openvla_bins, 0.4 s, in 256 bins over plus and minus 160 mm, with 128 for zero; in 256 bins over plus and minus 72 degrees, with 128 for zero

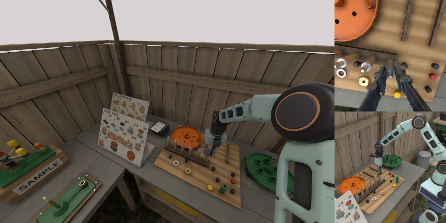R 254 258 684, 0 82 58, 100 2 -3, 20. Base. Camera 727, 0 -82 -57

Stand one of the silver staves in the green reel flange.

145 83 98 128 132 131 1 128 128 128
